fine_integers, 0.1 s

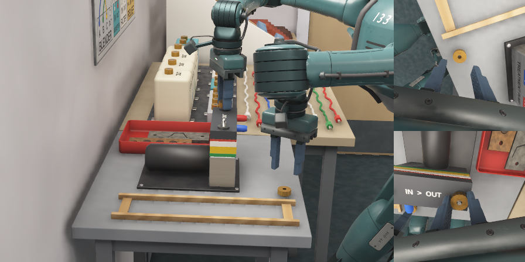R 427 -107 160, 1 0 -100, 33 -95 0, 27. L 289 54 70, 0 -1 -100, 86 -52 0, 43. Base. Camera 432 1359 626, 4 -94 -35, -100 -5 1
42721,-10729,16010,-30951,-5171,-127,2690,28944,5352,7000,27331,15397,-35,4316,0,0,0

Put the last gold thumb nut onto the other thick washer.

42730,-10826,16010,-31278,2613,-2,0,28963,5317,7015,27332,15400,-25,4316,7,-1,2
